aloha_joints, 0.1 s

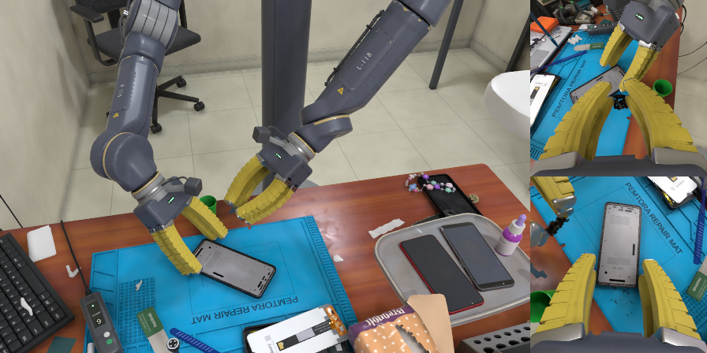R joints 56 3 -37 27 -129 73 -95, 791 -34 22, 18 62 -77, 96 -27 0, 71. L joints 90 14 -145 82 129 28 149, 732 17 87, 58 -60 -55, -72 -69 0, 19. Camera 1261 165 669, -73 -13 -67, -18 98 0
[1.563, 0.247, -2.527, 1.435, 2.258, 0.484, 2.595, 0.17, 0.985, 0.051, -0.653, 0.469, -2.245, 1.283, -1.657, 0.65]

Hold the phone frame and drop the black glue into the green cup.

[1.573, 0.185, -2.553, 1.549, 2.525, 0.747, 2.319, 0.15, 0.985, 0.050, -0.652, 0.466, -2.244, 1.282, -1.659, 0.62]
